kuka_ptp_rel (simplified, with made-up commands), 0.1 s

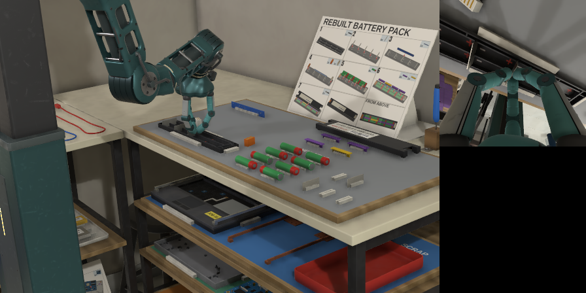R joints -18 9 95 40 -87 117, 414 189 43, -3 5 -100, -8 -100 -5, 3, tips 0 -11 153, 7 4 152, -9 5 151. Torso joints 776. Base. Camera -549 -1343 594, 53 79 -32, 81 -58 -6

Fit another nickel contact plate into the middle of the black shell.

GRIP(7.5)
SET_thumb({thumb_x 0.0, thumb_y -1.0, thumb_z 0.3})
SET_middle({middle_x -1.1, middle_y 0.5, middle_z 0.0})
